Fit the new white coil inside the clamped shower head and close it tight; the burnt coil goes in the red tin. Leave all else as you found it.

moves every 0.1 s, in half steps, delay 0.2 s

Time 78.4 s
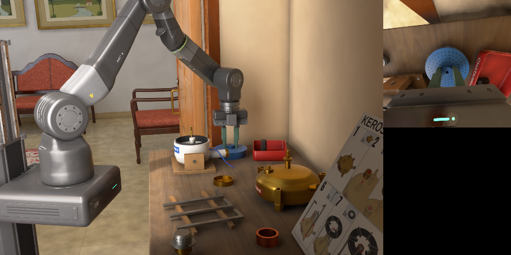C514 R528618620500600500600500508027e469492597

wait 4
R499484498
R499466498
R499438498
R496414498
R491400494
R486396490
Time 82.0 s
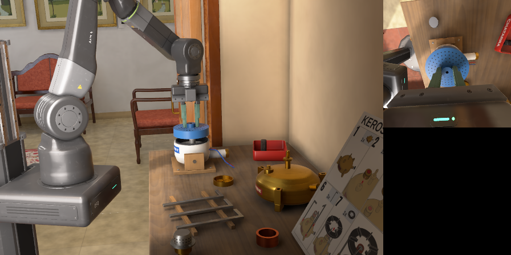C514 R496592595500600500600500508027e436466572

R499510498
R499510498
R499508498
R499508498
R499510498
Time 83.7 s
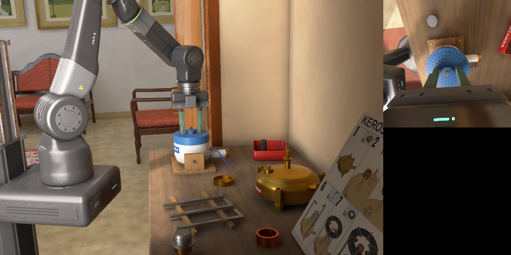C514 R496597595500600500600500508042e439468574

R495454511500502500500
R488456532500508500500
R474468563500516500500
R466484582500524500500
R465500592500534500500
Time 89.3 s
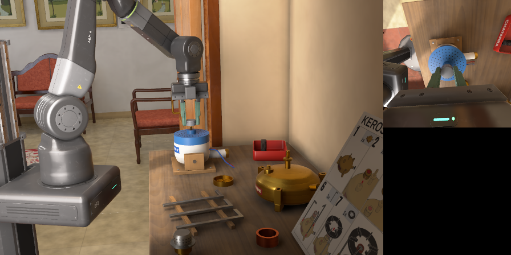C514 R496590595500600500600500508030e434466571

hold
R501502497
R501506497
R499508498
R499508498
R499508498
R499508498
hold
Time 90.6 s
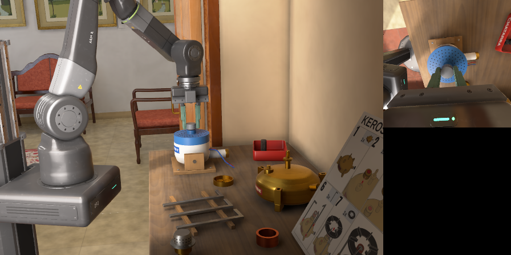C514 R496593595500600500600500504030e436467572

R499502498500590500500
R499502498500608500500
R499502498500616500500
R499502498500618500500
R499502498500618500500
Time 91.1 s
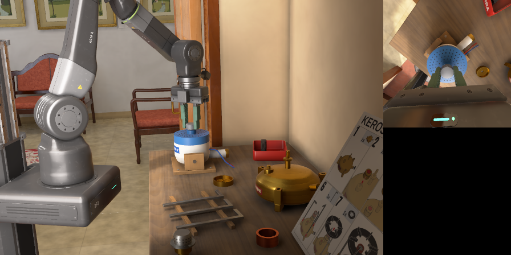C514 R496593595500600500578500437030e436467572

R500502500500616500500
R500502500500616500500
R500502500500618500500
R500502500500618500500
R500504500500616500500
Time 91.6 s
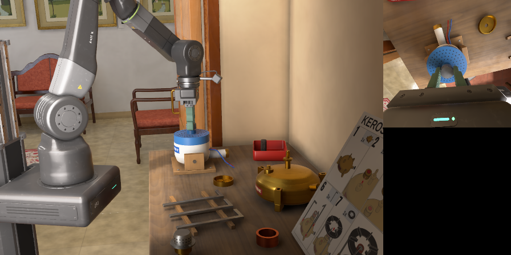C514 R496593595500600500478500402030e436467572

R500504500500616500500
R500504500500618500500
R500504500500618500500
R500504500500618500500
R500504500500618500500
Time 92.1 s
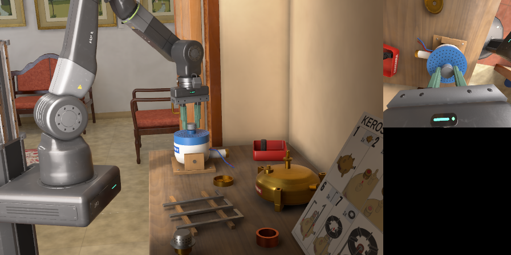C514 R496593595500600500403500476030e436467572

R500504500500608500500
R500504500500568500500
hold
hold
hold
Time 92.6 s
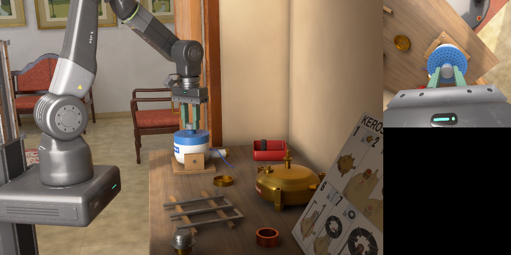C514 R496593595500600500424500565030e436467572

R500502500500502500511
R500500500500494500500
R500502500500454500500
R500502500500412500500
R499502498500394500500
R498500497500392500500
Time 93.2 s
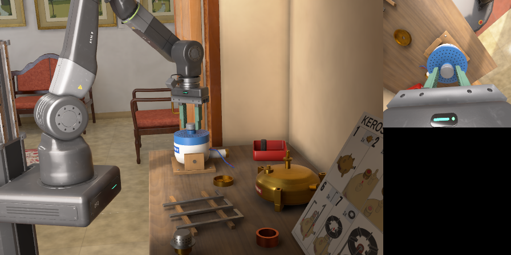C514 R496593595500600500411500546041e436467572

R499498498500392500500
R499498498500392500500
R499500498500392500500
R499500498500392500500
R499498498500392500500
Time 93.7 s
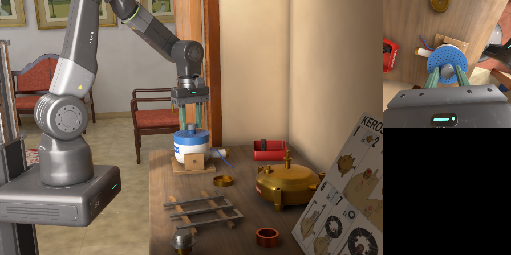C514 R496593595500600500415500447041e437467572

R499498498500392500500
R499500498500392500500
R499500498500392500500
R499498498500392500500
R499498498500392500500
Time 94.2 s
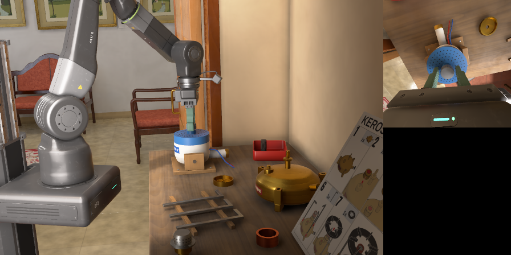C514 R496593595500600500502500400041e436467572

R499498498500390500500
R499500498500390500500
R499500498500392500500
R497500499500392500500
R497498499500392500500
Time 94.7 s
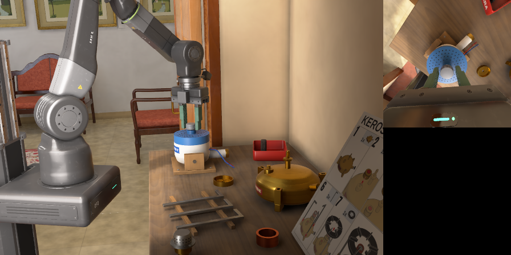C514 R496593595500600500588500452041e436467572

R499498498500392500500
R499498498500392500500
R499500498500392500500
R499500498500392500500
R499498498500392500500
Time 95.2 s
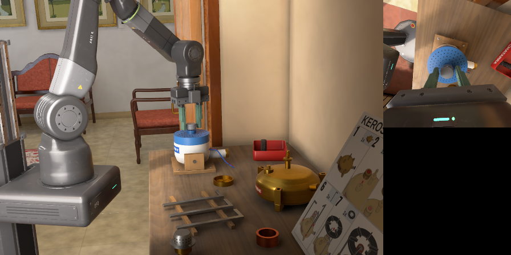C514 R496593595500600500586500551041e436467572

R499498498500392500500
R499498498502392499500
R500500500502390499500
R499500498500398500460
R499498498500438500500
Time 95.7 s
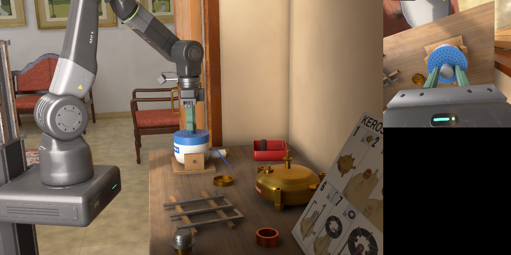C514 R496593595500600500510500599041e436467572

R499498498500480500500
hold
R499500498500500500500
hold
R499500498500508500500
R499500498500546500500
R499500498500588500500
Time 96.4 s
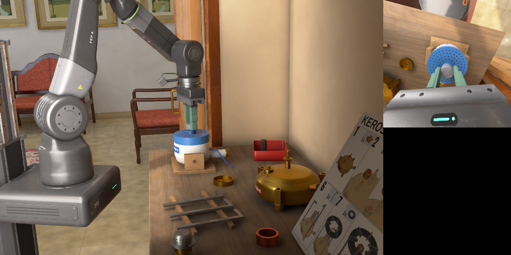C514 R496593595500600500462500592030e436467572

R499500498500606500500
R499500498500608500500
R499500498500608500500
R500500500500608500500
R500500500500608500500
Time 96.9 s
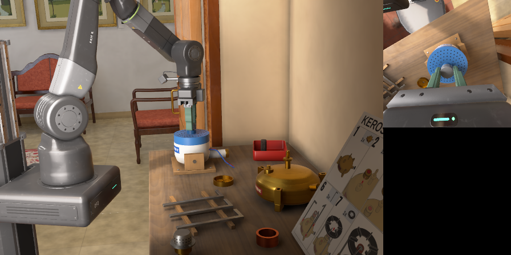C514 R496593595500600500527500596030e436467572

R500500500500608500500
R500500500500610500500
R500500500500610500500
R500500500500608500500
R500500500500608500500
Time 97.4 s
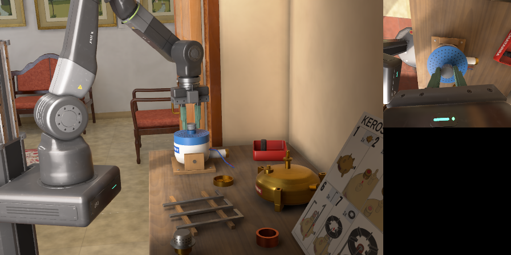C514 R496593595500600500599500515030e436467572

R500500500500608500500
R500500500500608500500
R500500500500608500500
R500500500500608500500
R500500500500610500500
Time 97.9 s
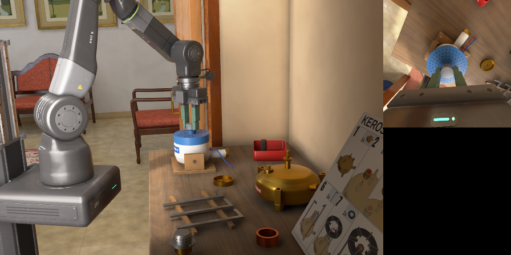C514 R496593595500600500571500430030e436467572

R500500500500610500500
R500500500500608500500
R500500500500608500500
R500500500500608500500
R500500500500608500500
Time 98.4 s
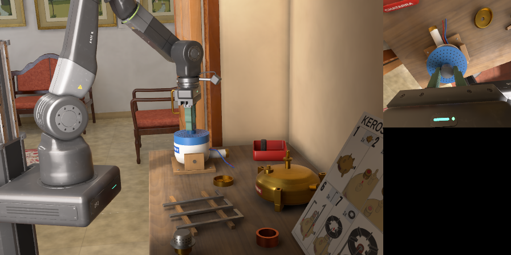C514 R496593595500600500475500403030e436467572

R500500500500608500500
R499500498500608500500
R499500498500610500500
R499500498500610500500
R499500498500608500500
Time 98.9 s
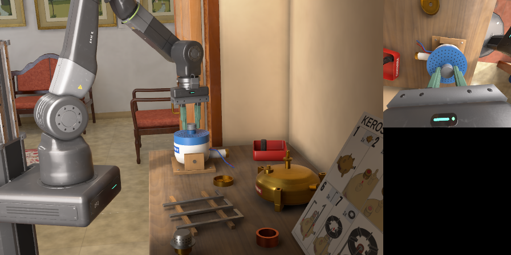C514 R496593595500600500402500482030e436467572

R499500498500600500500
R499500498500562500500
R499500498500522500500
hold
hold
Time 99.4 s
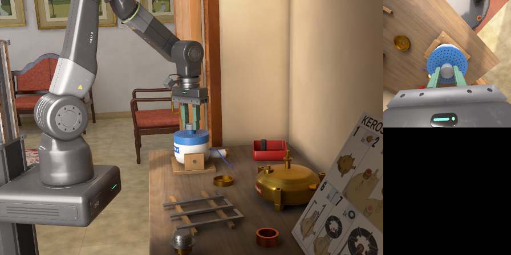C514 R496593595500600500424500565030e436467572

R499500498500500500510
hold
hold
hold
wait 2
R499500498500492500500
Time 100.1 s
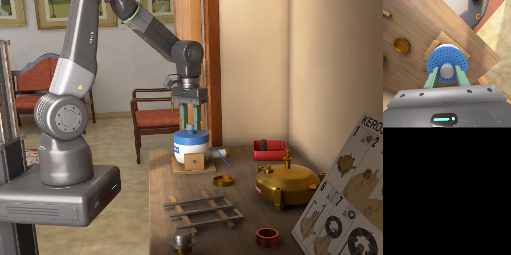C514 R496593595500600500426500567040e437467572

R499500498500454500500
R499498498500412500500
R499498498500394500500
R500500500500392500500
R500500500500392500500
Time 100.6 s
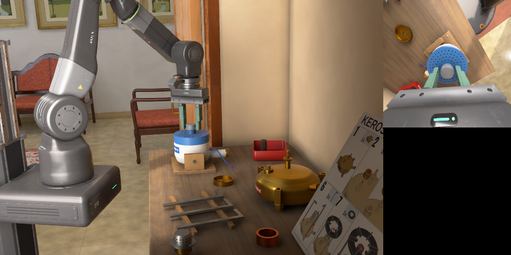C514 R496593595500600500411500546040e437467573

R499498498500392500500
R499498498500392500500
R499500498501392502500
R499500498501392502500
R499498498500392500500
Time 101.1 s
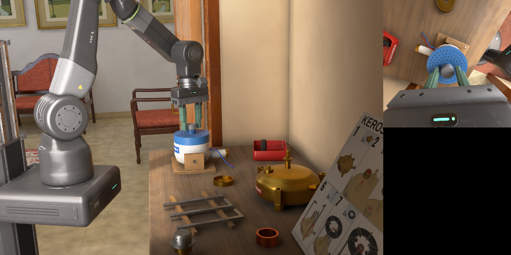C514 R496593595500600500415500447040e437467573

R499498498500392500500
R497500499500392500500
R499500498500392500500
R499498498500390500500
R499498498500390500500
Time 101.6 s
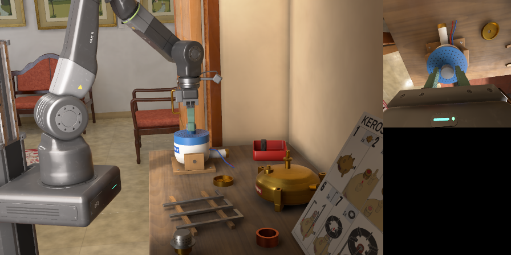C514 R496593595500600500512500401040e437467573

R499500498500392500500
R499500498500392500500
R499500498500392500500
R499498498500392500500
R499498498500392500500
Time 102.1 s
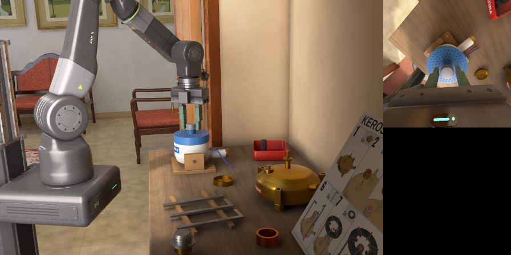C514 R496593595500600500592500461040e437467573

R499498498500392500500
R499500498500392500500
R499500498500392500500
R499500498500392500500
R499498498500392500500
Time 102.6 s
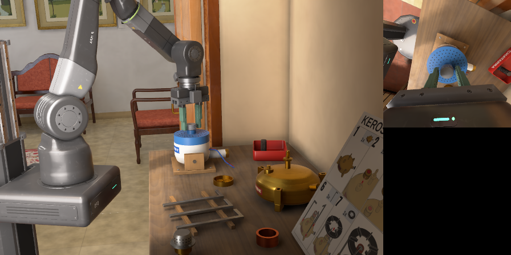C514 R496593595500600500580500560040e437467573

R499498498500390500500
R499500498500390500500
R499500498500400500460
R499498498501438502500
hold
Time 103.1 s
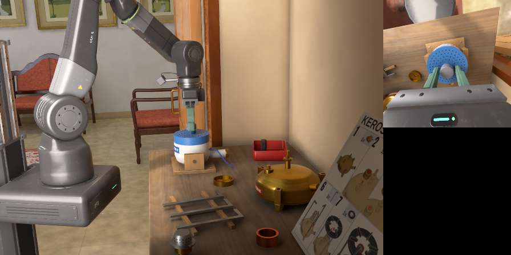C514 R496593595500600499489501599040e437467573

R499500498
hold
hold
R499500498500508500500
R499500498500546500500
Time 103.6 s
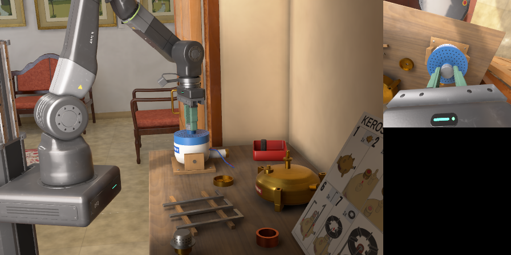C514 R496593595500600500462500593031e437467573

R499500498499586498500
R499500498499604498500
R499500498500608500500
R497500499500608500500
R498500501500608500500
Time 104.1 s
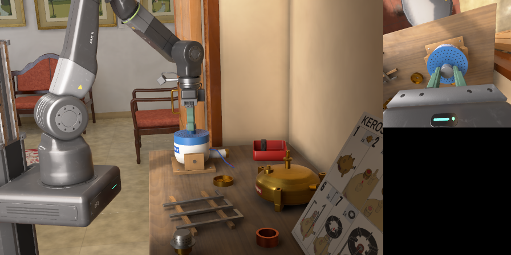C514 R496593595500600500506500600031e437467572

R498500501500610500500
R500500500500610500500
R500500500500608500500
R500500500500608500500
R500500500500608500500
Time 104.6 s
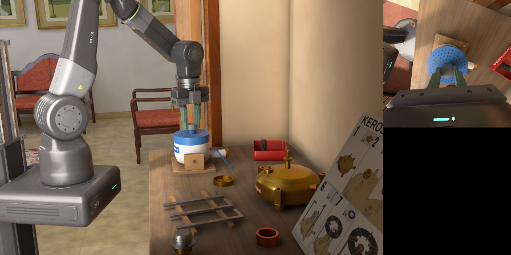C514 R496593595500600500589500545031e437467572

R500500500500608500500
R500500500500608500500
R500500500500610500500
R500500500500610500500
R500500500500608500500
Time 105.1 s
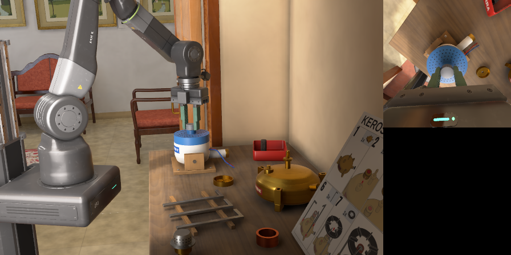C514 R496593595500600500584500446031e437467572

R500500500500608500500
R500500500500608500500
R500500500500608500500
R500500500500608500500
R502500499500610500500
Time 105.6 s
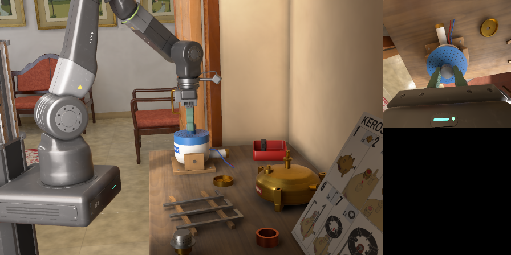C514 R495593595500600500486500401031e436467572

R502500499500610500500
R502500499500608500500
R499500498500608500500
R499500498500608500500
R499500498500608500500
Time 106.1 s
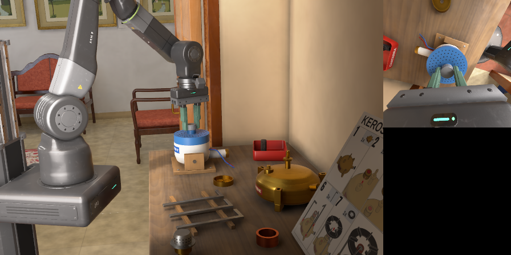C514 R496593595500600500407500463031e437467573

R499500498500608500500
R499500498500602500500
R499500498500564500500
hold
hold
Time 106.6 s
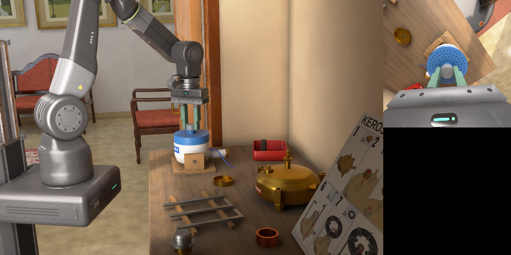C514 R496593595500600500419500559031e437467573

R499500498500500500500
R499500498500500500510
hold
hold
hold
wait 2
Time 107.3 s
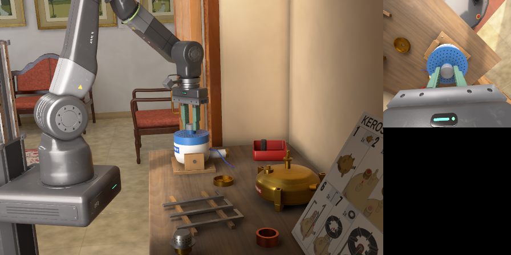C514 R496593595500600500425500567031e437467573

R499500498500492500500
R499500498500454500500
R499498498500414500500
R499498498500396500500
R499500498500392500500
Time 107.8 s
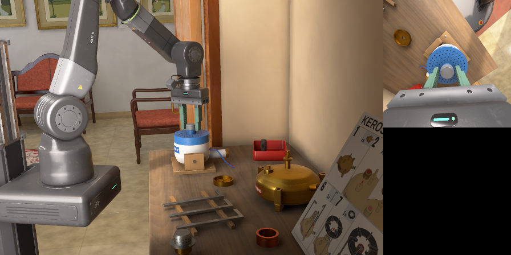C514 R496594595500600500411500546041e437467573

R499500498501390502500
R499498498501390502500
R499498498500392500500
R499500498500392500500
R499500498500392500500
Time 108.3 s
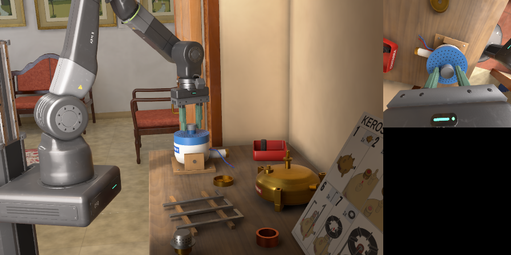C514 R496594595500600500410500456041e437467573

R500500500500392500500
R497498499500392500500
R499498498500392500500
R499498498501392502500
R499500498501392502500
